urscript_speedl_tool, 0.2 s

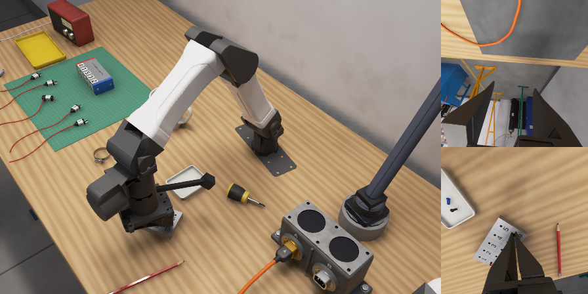R -108 785 547, 1 100 2, 41 2 -91, 5. L 105 643 113, -43 87 -24, 49 0 -87, 75. Camera 815, 0 71 70, 100 0 0

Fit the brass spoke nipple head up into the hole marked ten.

speedl(in_tool([0.000, 0.000, 0.000, 0.00, 0.00, 0.00]), a=5) # right
rq_move(205) # right
speedl(in_tool([0.000, 0.000, 0.000, 0.00, 0.00, 0.00]), a=5) # left
rq_move(0) # left
